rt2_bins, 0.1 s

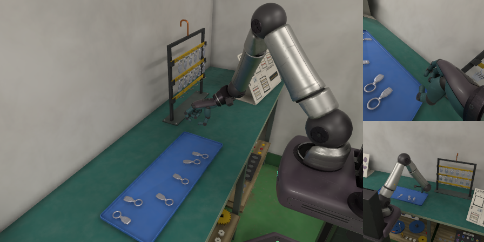R 539 -129 889, 24 28 -93, 89 33 32, 15, tips 17 26 107, 17 68 108, 6 44 74, -10 40 66, -21 39 60. Base. Camera 148 719 1496, 40 -74 -54, -89 -46 -1

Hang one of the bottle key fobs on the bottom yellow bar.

0 124 134 123 119 129 153 214 128 128 128 128 128 128 128 128 128 128 128 128 128 128 128 128 128 128
